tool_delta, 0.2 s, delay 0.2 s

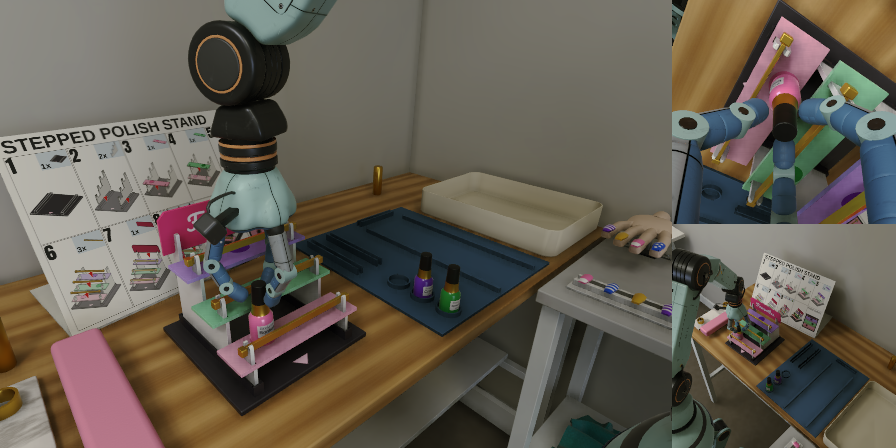R -89 272 430, 1 100 -1, -71 1 70, 27, tips 0 -22 147, 18 11 146, -18 11 146. Base. Camera 393, 0 40 92, 100 -1 0

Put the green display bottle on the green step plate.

R477490467500500501501t500500500i500500500m500500500
